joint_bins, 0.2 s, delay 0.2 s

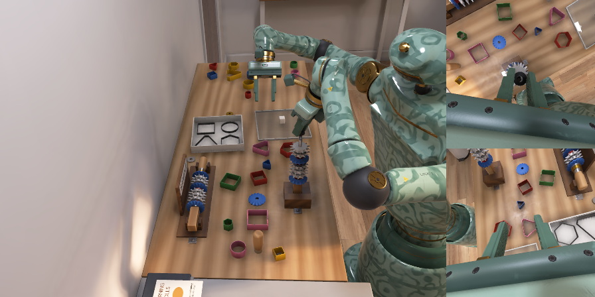R joints 42 82 -2 110 -92 106 -79, 459 -350 209, 19 62 -76, 96 -28 1, 45. L joints 115 8 -62 103 135 -124 -97, 447 -61 271, 19 -31 -93, -84 -55 1, 20. Torso joints 178. Base. Camera 818 816 937, -13 -78 -61, -97 22 -6

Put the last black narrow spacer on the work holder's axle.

128 128 128 128 128 128 128 104 120 128 130 133 122 125 131 0 128 128 128 128
